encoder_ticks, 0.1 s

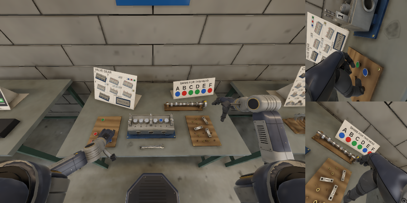R joints 82 49 -64 104 49 -81 2, 467 -390 247, 0 0 -100, 100 0 0, 96, tips 15 -12 123, 21 106 124, 4 106 125, -13 107 122, -28 104 102. L joints 96 58 -140 109 -14 -43 41, 378 307 48, 19 42 -89, -91 41 0, 21, tips 17 -22 107, 17 -71 107, 6 -44 74, -10 -40 66, -22 -39 60. Torso joints 684. Base. Head 0 49. Camera 110 0 742, 66 0 -75, 0 -100 0
2976,2601,1319,3233,2606,1122,2069,96,15,-12,123,21,106,124,4,106,125,-13,107,122,-28,104,102,3137,2709,455,3285,1890,1560,2509,21,17,-22,107,17,-71,107,6,-44,74,-10,-40,66,-22,-39,60,684,0,0,2048,2049,2603

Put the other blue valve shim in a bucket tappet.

2976,2602,1319,3233,2606,1122,2069,96,15,-12,123,21,106,124,4,106,125,-13,107,122,-28,104,102,3137,2702,454,3278,1886,1562,2510,21,17,-22,107,17,-71,107,6,-44,74,-10,-40,65,-21,-39,59,684,0,0,2048,2048,2603
